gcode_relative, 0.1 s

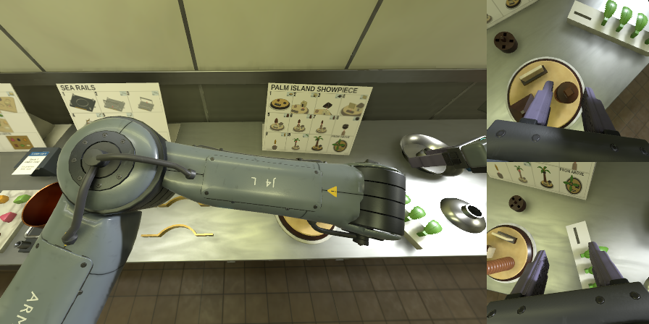R 482 -511 269, 43 15 -89, 34 -94 1, 60. L 392 -276 196, 33 -43 -84, -79 -61 0, 43. Base. Camera 231 -2 636, 56 -1 -83, -2 -100 0

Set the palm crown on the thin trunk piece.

T1 G91 G1 X7.6 Y16.8 Z-11.4 A0.4 B-0.1 C-0.5 S77.4
T2 G91 G1 X0.0 Y13.9 Z8.9 A0.0 B0.5 C1.1 S43.3
